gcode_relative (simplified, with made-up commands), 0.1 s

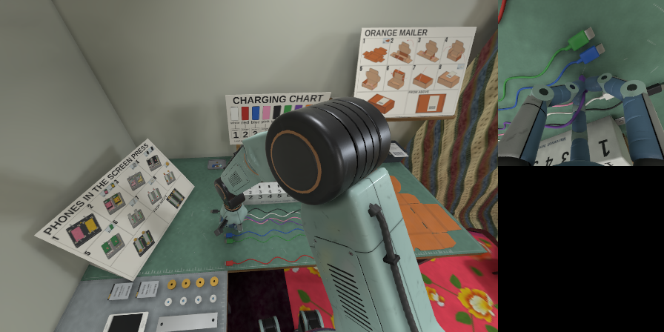R 381 215 41, 0 0 -100, 91 42 0, 1, tips 0 -2 144, 12 7 141, -9 2 147. Base. Camera 52 199 695, 70 -8 -71, -12 -99 0

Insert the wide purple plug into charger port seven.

G91 G1 X-2.6 Y-0.9 Z-1.0 A3.5 B-0.1 C0.4 S2.7
